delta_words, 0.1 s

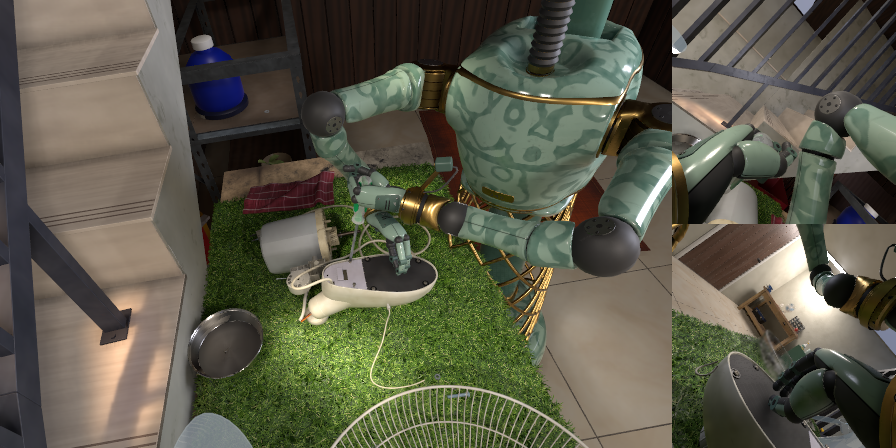R 63 640 507, 7 86 -50, 41 -48 -78, 6, tips 13 31 103, 18 50 105, 4 50 105. L -15 445 580, -45 -5 89, 89 8 45, 0, tips 30 -57 88, 15 -31 53, 4 -31 50. Camera 740, -7 71 71, 100 10 0

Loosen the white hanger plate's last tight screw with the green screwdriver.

R left 1 down 6 tipaway 0 open 23t500478504i500499500m500500500 L right 10 down 3 away 2 tipnear 2 cw 12t498496497i501497496m500497497
